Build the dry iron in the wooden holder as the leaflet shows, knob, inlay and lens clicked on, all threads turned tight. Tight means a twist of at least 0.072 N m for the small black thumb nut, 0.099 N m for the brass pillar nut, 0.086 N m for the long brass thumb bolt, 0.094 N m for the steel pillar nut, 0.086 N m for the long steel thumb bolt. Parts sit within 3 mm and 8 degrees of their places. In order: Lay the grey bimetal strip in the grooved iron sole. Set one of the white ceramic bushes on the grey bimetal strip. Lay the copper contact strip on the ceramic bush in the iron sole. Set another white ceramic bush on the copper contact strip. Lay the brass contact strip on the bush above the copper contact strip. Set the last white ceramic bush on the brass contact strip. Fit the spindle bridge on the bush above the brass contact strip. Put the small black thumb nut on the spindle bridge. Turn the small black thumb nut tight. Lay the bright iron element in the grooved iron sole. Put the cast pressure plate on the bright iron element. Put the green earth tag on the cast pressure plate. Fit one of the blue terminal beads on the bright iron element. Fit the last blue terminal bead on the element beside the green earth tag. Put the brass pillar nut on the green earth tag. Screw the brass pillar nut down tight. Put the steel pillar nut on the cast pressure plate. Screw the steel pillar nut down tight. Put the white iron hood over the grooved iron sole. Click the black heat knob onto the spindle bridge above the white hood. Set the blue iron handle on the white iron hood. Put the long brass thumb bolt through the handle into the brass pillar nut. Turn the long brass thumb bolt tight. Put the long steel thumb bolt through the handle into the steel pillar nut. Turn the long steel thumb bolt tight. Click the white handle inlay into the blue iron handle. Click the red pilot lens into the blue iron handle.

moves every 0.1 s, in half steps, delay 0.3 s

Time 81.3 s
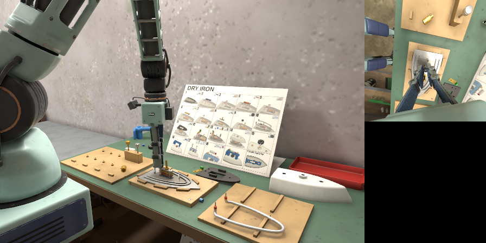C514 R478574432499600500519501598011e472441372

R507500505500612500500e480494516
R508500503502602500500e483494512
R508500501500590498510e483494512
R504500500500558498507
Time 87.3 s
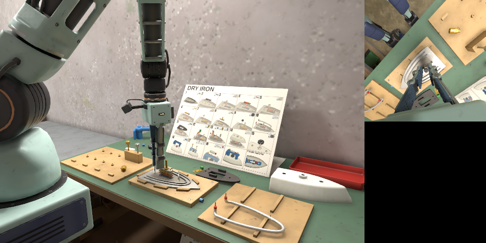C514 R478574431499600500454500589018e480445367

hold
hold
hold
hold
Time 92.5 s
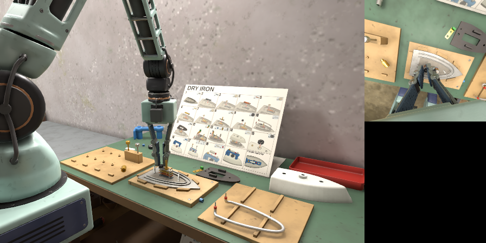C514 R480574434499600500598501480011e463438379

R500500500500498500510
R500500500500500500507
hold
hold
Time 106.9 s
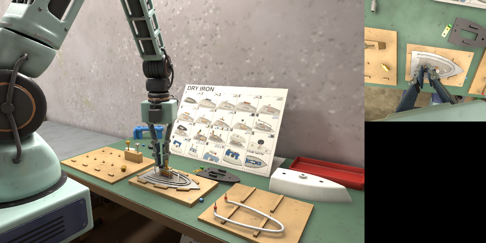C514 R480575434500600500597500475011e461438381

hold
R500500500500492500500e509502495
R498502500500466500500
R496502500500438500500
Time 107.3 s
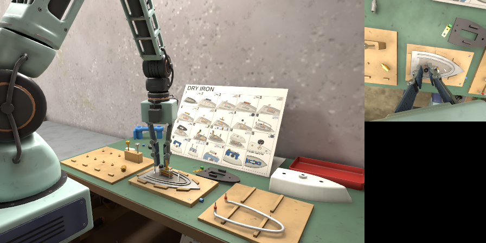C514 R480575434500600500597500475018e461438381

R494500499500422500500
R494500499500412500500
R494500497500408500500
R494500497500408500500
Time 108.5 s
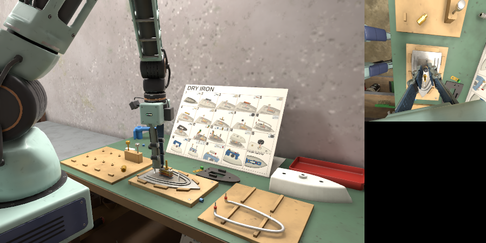C514 R478575433500600500526500596015e472441372

hold
R500500500500508500500
R502500502500534500500
R502500504500562500500
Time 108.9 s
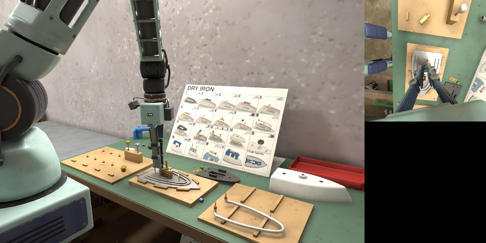C514 R478575433500600500525500597011e473441372

R504500504500580500500
R504500504500590500500
R506500505500592500500
R506500503500592500500
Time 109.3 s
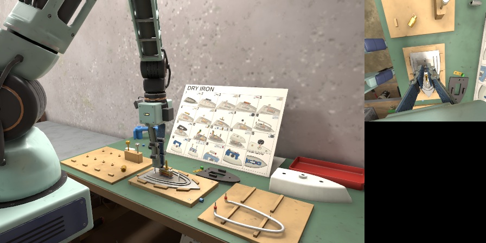C514 R478575433500600500554500584012e471441373

R506500503500592500500
R506500501500590500500
R506500501500580498500
R504500500500562498500
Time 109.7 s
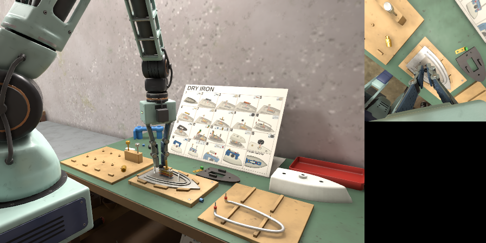C514 R479575434499600500596501530012e466439377

R502500500500534500500
hold
hold
R500500500500500500510
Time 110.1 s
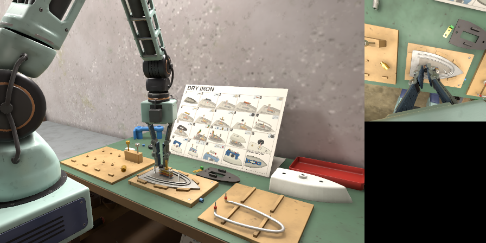C514 R480575434500600500598500479011e462438380

R500500500500500500508
hold
hold
hold
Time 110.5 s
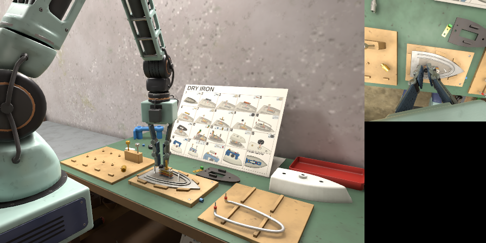C514 R480575434499600500597500475014e462438381

R500486500
R500462498
R507444491500494500500
R516440480500486500540
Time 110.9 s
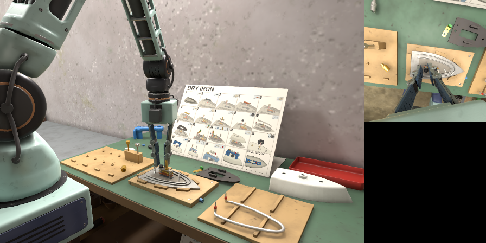C514 R480574434499600500597500475019e462438381

R533456459500472500540
R549482437500456500540
R563498423498446500540
R570500415498440500528
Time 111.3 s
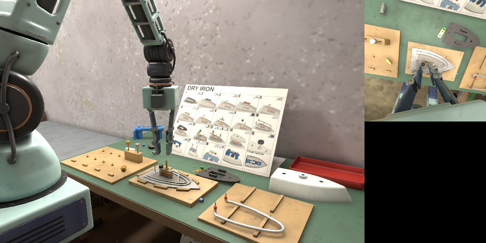C514 R482564432500600500598500480022e457434374

R568500415498438500500
R568500413498438500500e519502456
R568502413498440500500
R570502413498438500500
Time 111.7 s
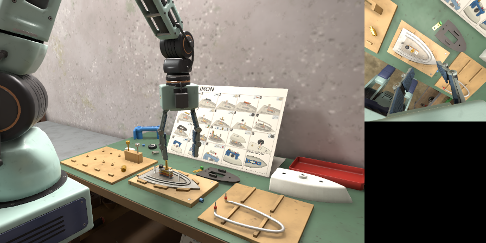C514 R497562414500600500597500524073e457432364

R561514422498444500500
R554534434498452500500
R538552454498466500500
R519556476498482498500
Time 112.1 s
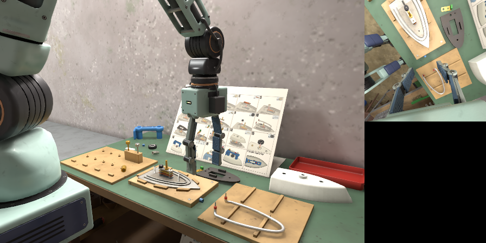C514 R512562396500600500576500565073e462433355

R507540491
R500516498
hold
hold
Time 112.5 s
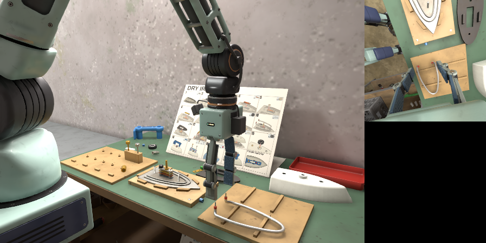C514 R519573387499600499560501580073e472438350

hold
hold
hold
hold
R500522500502500500500
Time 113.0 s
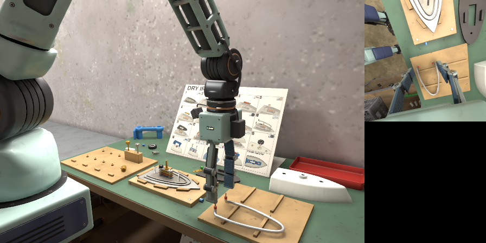C514 R519574387500600499561501580073e473438351

R500542500
R500534502502500502500
R500514502
R502504500
R500502500
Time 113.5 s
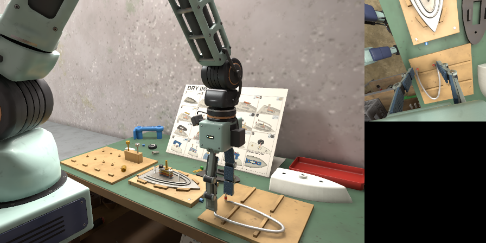C514 R519578387500600500561500580073e476440351

hold
R500500500500500498460
R500500500500500498460
R500500500500500500460
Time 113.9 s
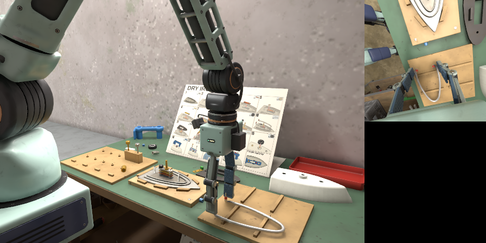C514 R519580387499600500560500580073e478442351

R500500500500500500460
R500500500500500500490
R500500500500500500490
R500500500500500500490
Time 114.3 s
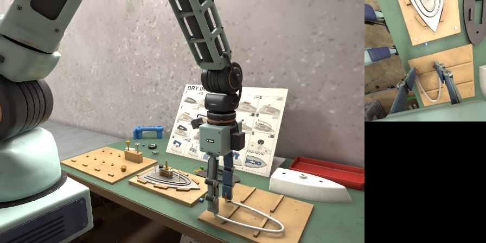C514 R519580387500600500560500580058e477441351

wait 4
R500486500
R500468500
R500446500
R502428500
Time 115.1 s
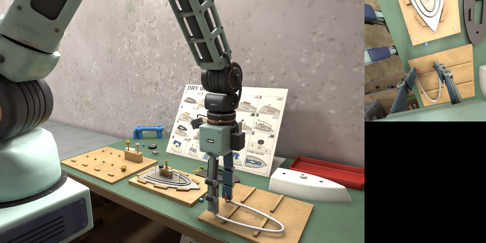C514 R519580387500600500560500580057e477441351

R500418500
R496420504
R484438518
R468458537
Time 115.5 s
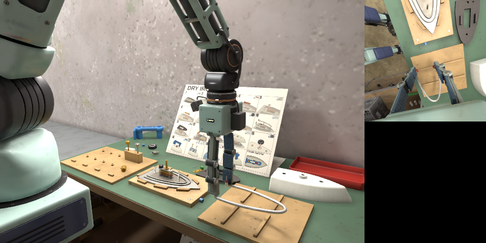C514 R519567387501600500560499580057e469437350

R449480557
R433494573
R426500580
R424500582
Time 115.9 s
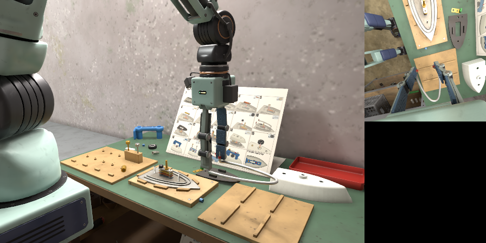C514 R515555391500600500560499580057e458432351

R424500582
R424500582500498502500
R426500582e509506525
R426502582e515508528
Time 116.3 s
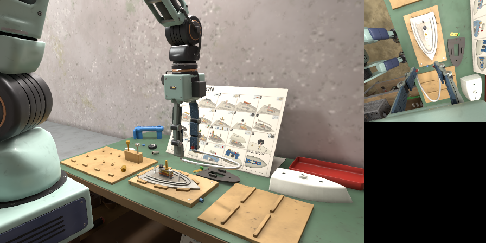C514 R497554410501600500560500580057e453430357

R429508578
R433518575
R449538557500500500500
R467558539
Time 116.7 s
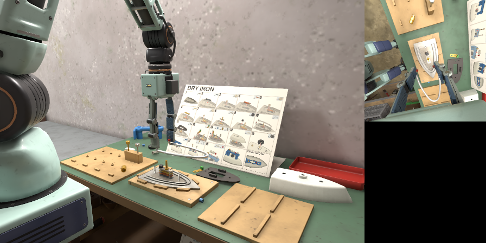C514 R481555428500600499560501580057e454431363

R484568518
R495568506
R500558500
R500542500
